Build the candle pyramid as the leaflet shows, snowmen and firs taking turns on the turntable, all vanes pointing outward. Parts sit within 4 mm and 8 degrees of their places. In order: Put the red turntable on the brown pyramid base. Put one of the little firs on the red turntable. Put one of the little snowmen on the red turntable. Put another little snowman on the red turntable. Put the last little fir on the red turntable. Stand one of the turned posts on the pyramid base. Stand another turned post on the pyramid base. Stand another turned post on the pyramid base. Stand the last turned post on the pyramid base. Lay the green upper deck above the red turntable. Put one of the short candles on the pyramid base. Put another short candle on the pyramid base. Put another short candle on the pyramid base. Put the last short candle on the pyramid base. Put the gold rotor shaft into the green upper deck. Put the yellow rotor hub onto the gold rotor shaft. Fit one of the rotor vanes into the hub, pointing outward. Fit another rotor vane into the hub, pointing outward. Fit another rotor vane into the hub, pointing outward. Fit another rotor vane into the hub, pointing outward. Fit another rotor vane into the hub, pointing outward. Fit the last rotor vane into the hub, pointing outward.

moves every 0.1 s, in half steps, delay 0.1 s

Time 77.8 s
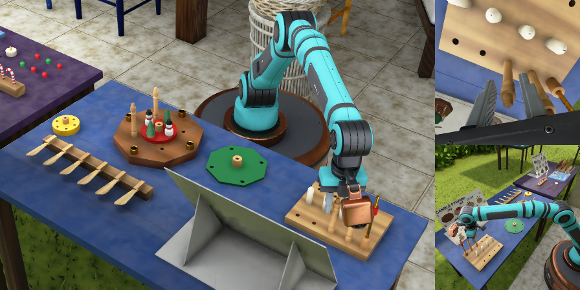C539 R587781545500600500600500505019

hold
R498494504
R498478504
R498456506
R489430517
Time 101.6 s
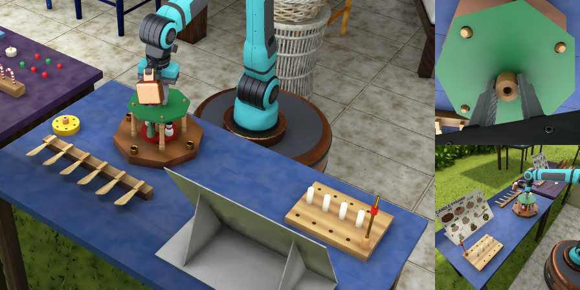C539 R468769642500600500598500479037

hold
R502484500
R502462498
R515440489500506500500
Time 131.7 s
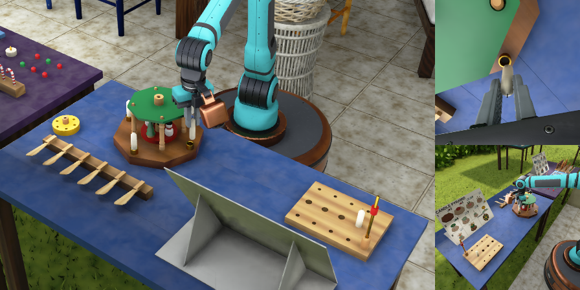C539 R493777625500600500590500543016

hold
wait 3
R502500500
hold
hold
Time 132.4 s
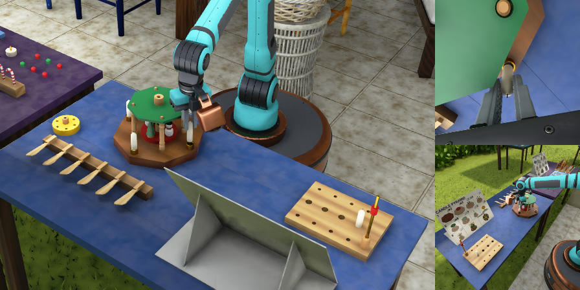C539 R492779625500600500590500543016

hold
hold
R502506502498500502500
R504516500
R504522500500500502500
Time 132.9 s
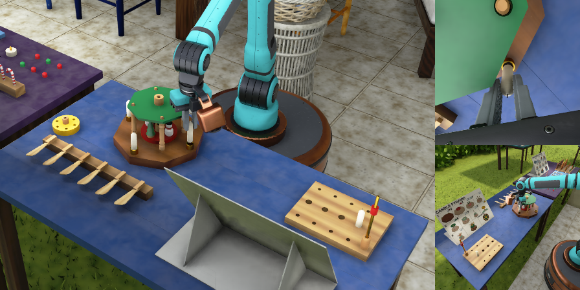C539 R492780625500600500590500543016

R502524500
R500524502
R500524502
R500514502
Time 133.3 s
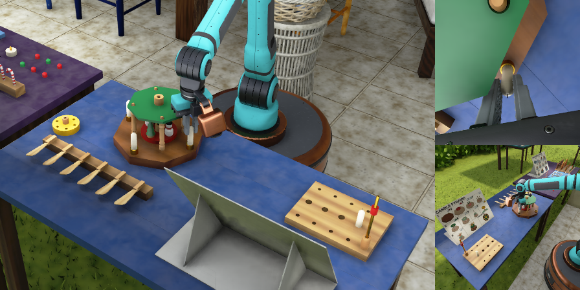C539 R492784625499600500590501543016

R500506502
hold
hold
R500500502500500500510
R500500502500500502509
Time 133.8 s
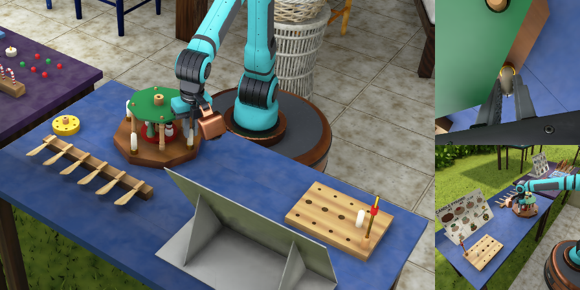C539 R492786625499600500590501543023

hold
hold
R502484500
R502460498500498500500
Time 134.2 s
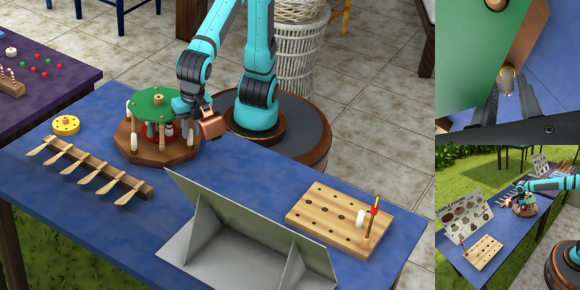C539 R492786625498600500590502543025

R515436485498492500500
R538422464498482498500
R571430440500472500509
R602448424500462500500
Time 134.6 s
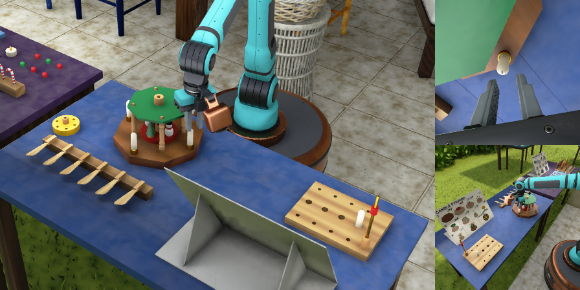C539 R496776621499600499588502548025

R627466415500458500500
R639480414500456498500
R643488414500454498500
R643494414500454498500
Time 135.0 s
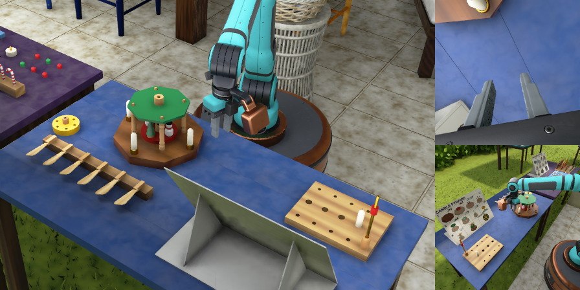C539 R520770605498600500571501571034

R645496414500454498500
R645498414500456498500
R645498414500454498500
R643498414500454498500
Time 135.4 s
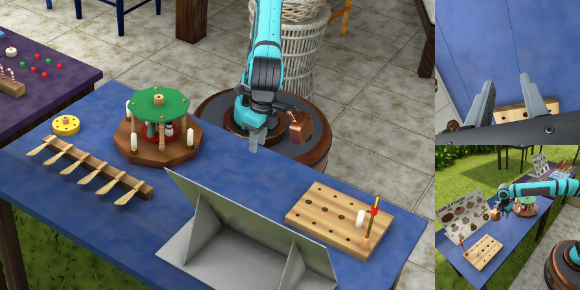C539 R545770590499600500549501587034

R643498414500454498500
R643500414500456498500
R643498414498456498500
R643498414498454498500
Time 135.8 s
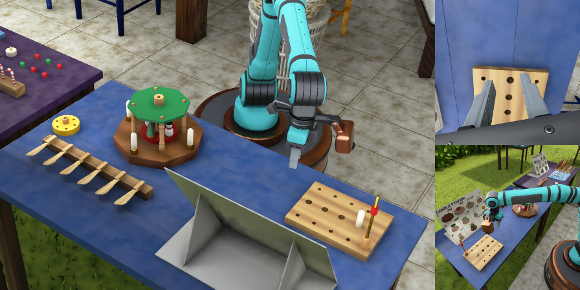C539 R566770576499600500527500596034

R641500414498454498500
R641508414500454500500
R635522417500456500500
R624540425500460498500
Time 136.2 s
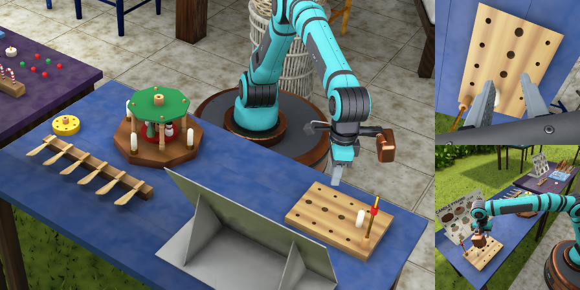C539 R593772560499600500497500600034

R597552441500468498500
R562554463500480498500
R533542482
hold
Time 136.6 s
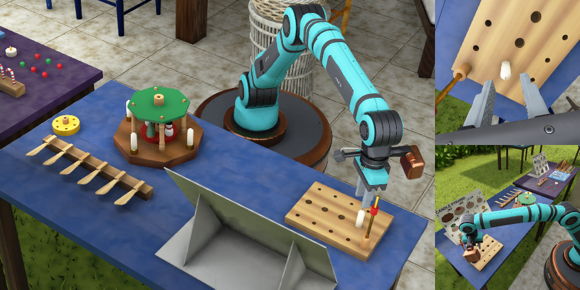C539 R606780552499600500483500598034

R504508500
hold
hold
hold
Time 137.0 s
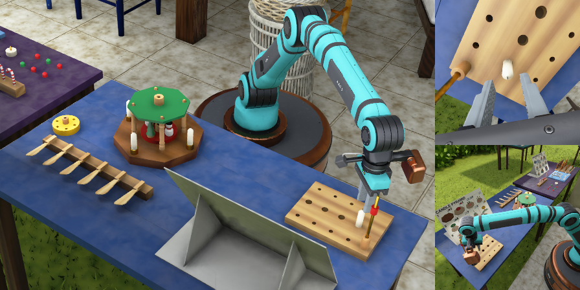C539 R607782551500600500482500598034

hold
hold
R498494504
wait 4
R500512504
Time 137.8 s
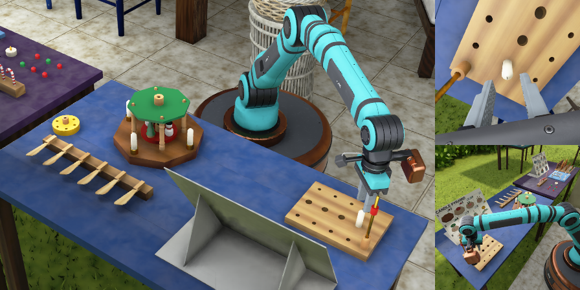C539 R607782551500600500482500598034

R500526504498498500500
R500540504
R500544504
R500538502500500500500
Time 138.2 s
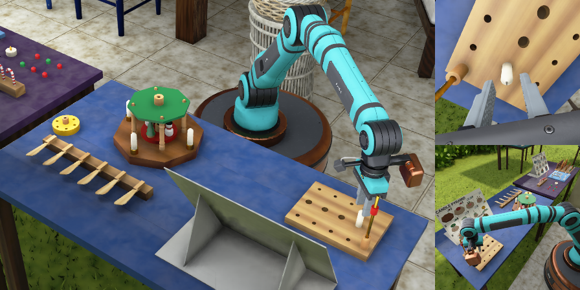C539 R607787551500600499482501598034

R500530502
hold
R498504502500500500466
hold
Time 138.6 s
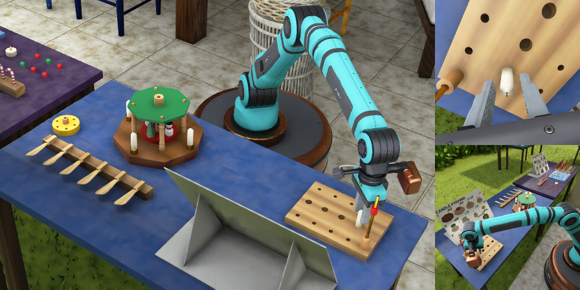C539 R607792551500600500482500598026

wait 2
R500494504
R500480504
R500460504
R493434510
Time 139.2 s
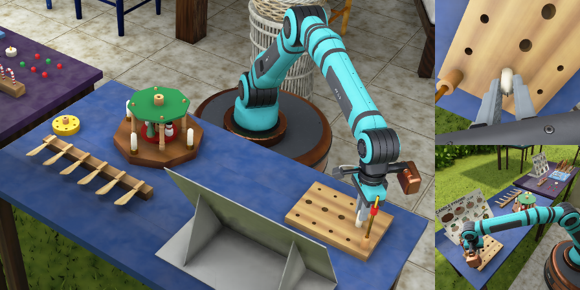C539 R607791551500600500482500598016

R483418519
R455418546500498500500
R428428572500496500500
R400446597500494500500
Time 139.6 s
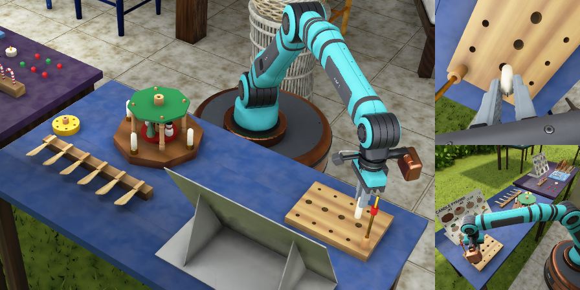C539 R604780554500600500481500598016

R388462608500492500500
R383476614500492500500
R381484614500492500500
R379488615500494502500
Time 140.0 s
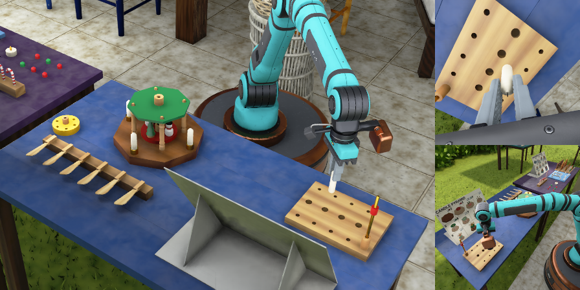C539 R586773571500600499477501597016

R379488615502494502500
R379490615502494502500
R379490615502492500500
R379492615500492500500
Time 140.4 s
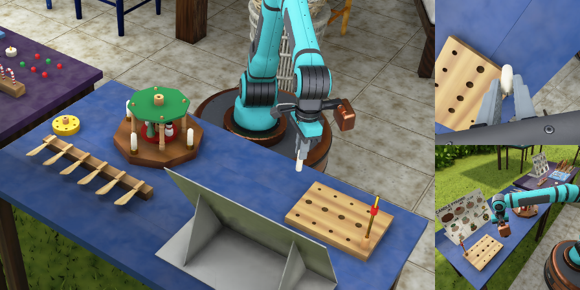C539 R566771590500600499473501596016

R379490615500492500500
R379490615500494502500
R379490613502494502500
R377490613502494502500
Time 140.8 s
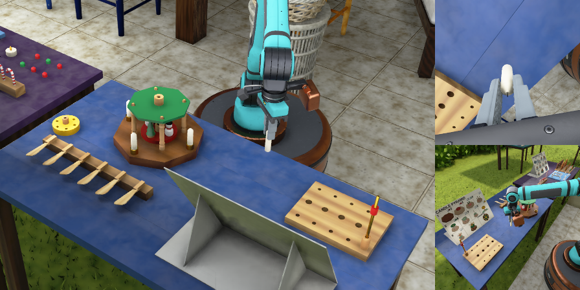C539 R545771609501600499468501595016

R377490613502494502500
R377490615500492502500
R379490615500492502500
R379490615
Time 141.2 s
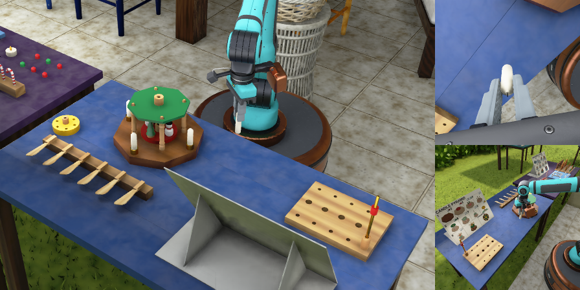C539 R525769628500600499465501594016

R379492615502494502500
R377498615502494502500
R379508613502492502500
R388526604502494502500
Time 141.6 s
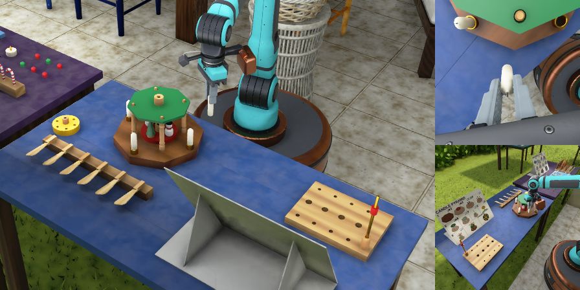C539 R504769648500600499461501592016

R403542591502494502500
R430552566
R458548540
R481532519
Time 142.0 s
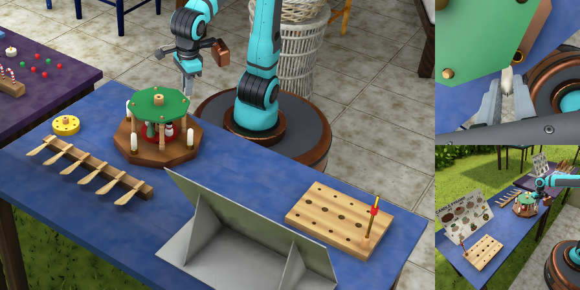C539 R487775664500600499457501590016

R492516506
R498502502500500500500
hold
hold
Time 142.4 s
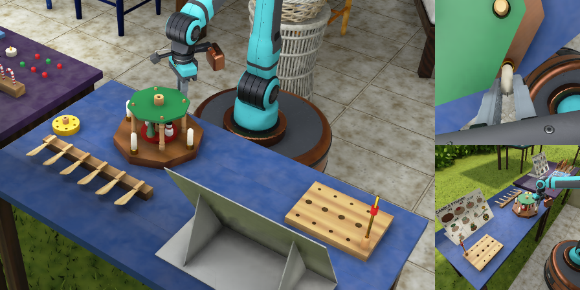C539 R484779666500600500457500590016

hold
hold
hold
R502500500
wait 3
R502506502
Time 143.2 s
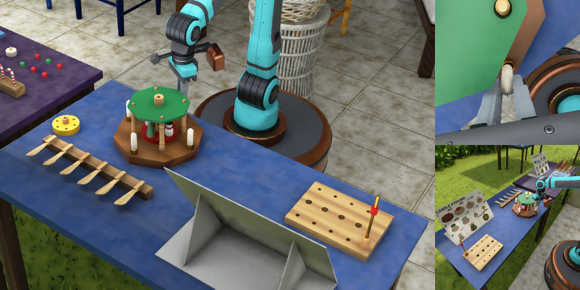C539 R484779666500600500457500590016

R502516504498500502500
R502522504
R502524504
R502528502
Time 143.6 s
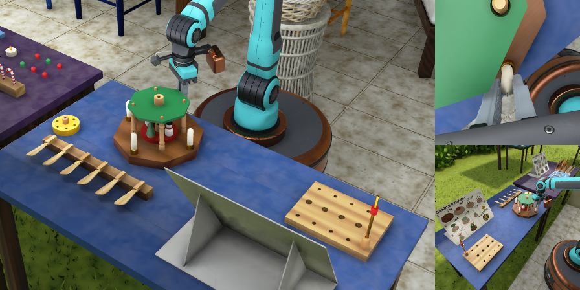C539 R485782666499600499457500590016

R500526500
R502514500
hold
hold
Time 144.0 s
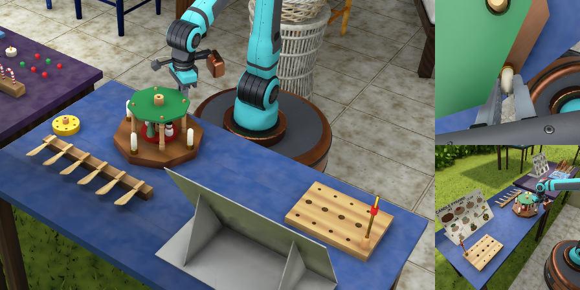C539 R485786666499600499457500590016

R502504502498500500510
R502504502498500500509
hold
R500496502500500500500
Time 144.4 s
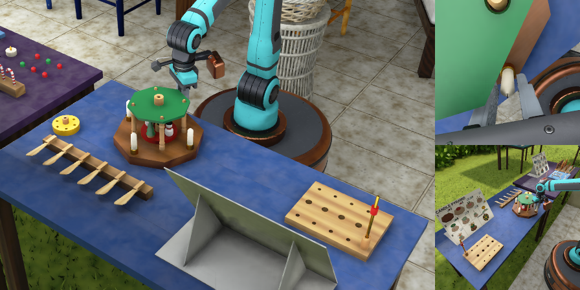C539 R485786666499600499457501590025

R500492500
R502470498
R508442494500502500500
R525408477500510498500
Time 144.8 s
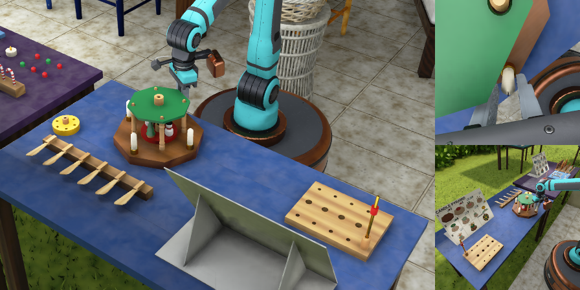C539 R485784666499600499457501590025

R545392454500520498500
R572398426500530496500
R593416405502538496511
R608438390502544494500
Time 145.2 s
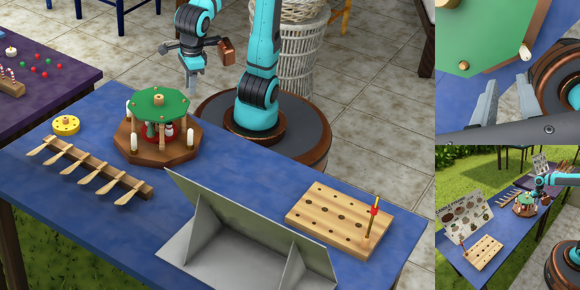C539 R493767657500600499469501595025

R615456382500548492500
R619470380498550492500
R619480378498550492500
R621484377498550492500
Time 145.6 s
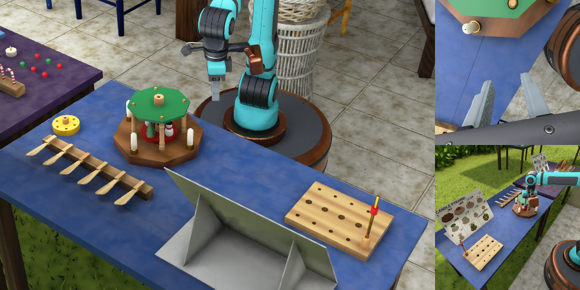C539 R512760637503600500497500600036

R621486377498550492500
R621482377496550492500
R619478377496550492500
R619476377497550490500
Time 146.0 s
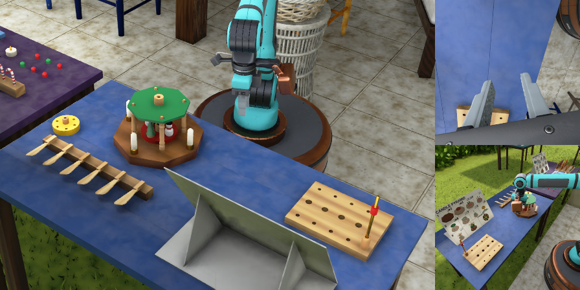C539 R532757616507600498526500597036

R617476376495550490500
R617476376494550492500
R617476376494550494500
R619478377494550494500
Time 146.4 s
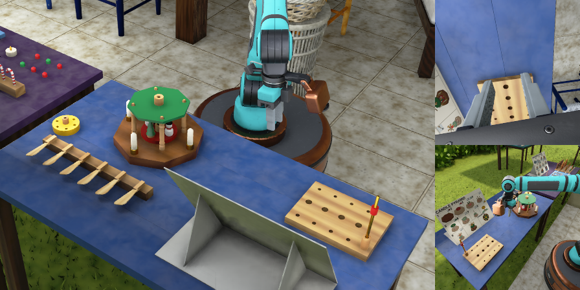C539 R552753595510599494553500585036

R617478376492550494500
R617476376492550494500
R617474376492550494500
R617474374492550494500
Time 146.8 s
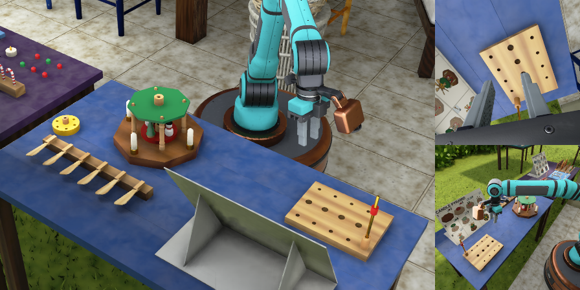C539 R574749571510599487578500562036

R615474374492550494500
R615478374490550495500
R613484376490548497500
R605502378492544498500
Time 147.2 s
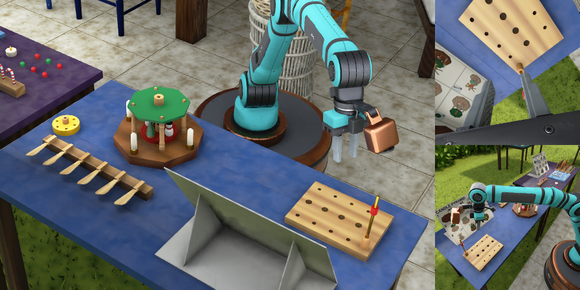C539 R592746552508598481592500540036

R590518387492538498500
R565534412494526498500
R539536442496516500500
R518524471
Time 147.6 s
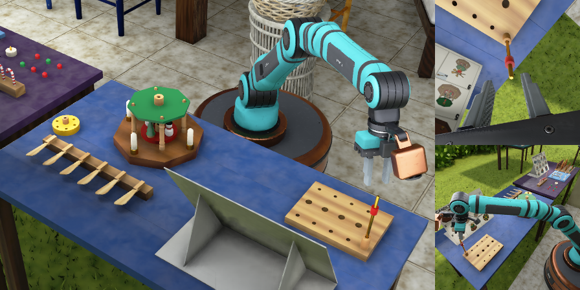C539 R606749534505597477598500520036

R507512488
hold
hold
hold
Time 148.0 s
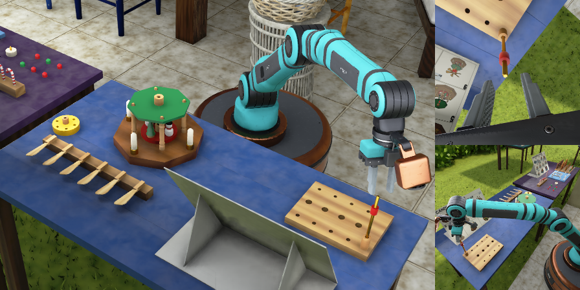C539 R608752531504597476598500518036

hold
hold
R498496504
R498494506
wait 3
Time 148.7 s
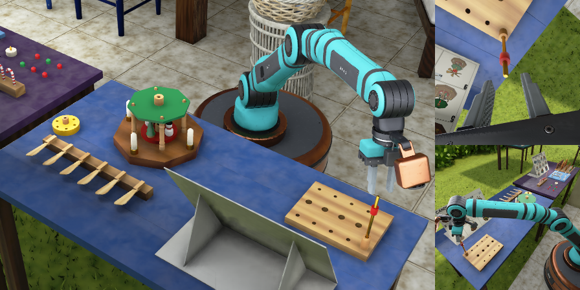C539 R607752531504597476598500518036

hold
R498512502
R498530500
R498550500
R500560500
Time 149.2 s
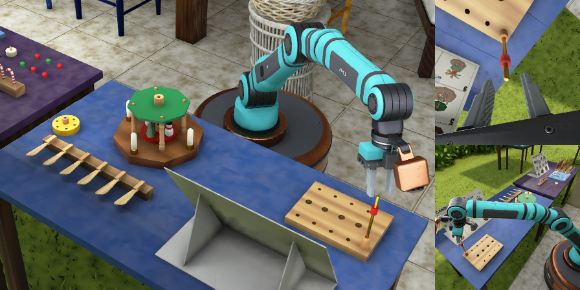C539 R607755531504597476598500518036

R500560502
R500554504
R500542504
R500530504
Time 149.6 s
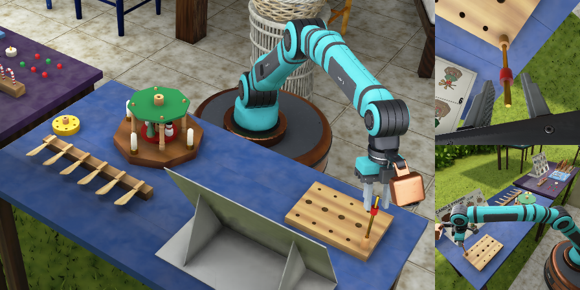C539 R607766531504597476598500518036

hold
R500506504500500498464
hold
hold
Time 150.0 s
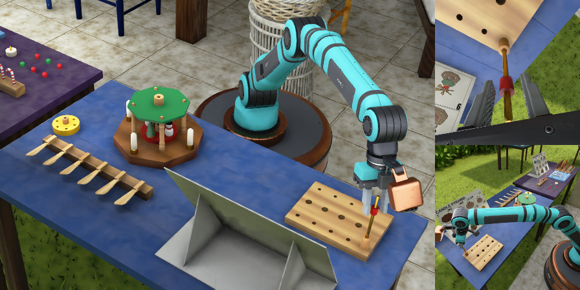C539 R607769531504597476598500518023

hold
R500494502
R500478502
R500460502
R500442504
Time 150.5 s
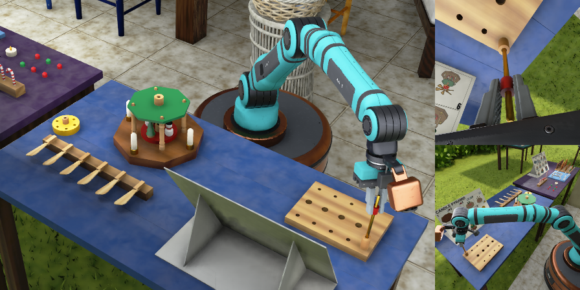C539 R607767531505597476598500518017

R500434504
R498430504
R496424508
R480412529
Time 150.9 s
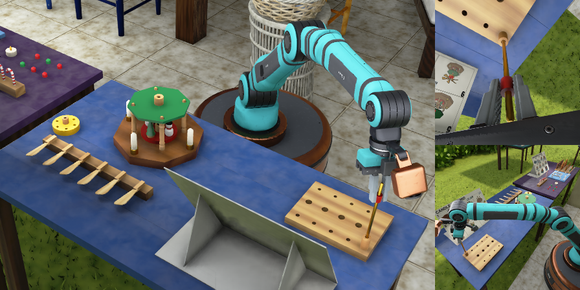C539 R607755531505597476598500518017

R461402556
R429404582
R404416597
R382440602
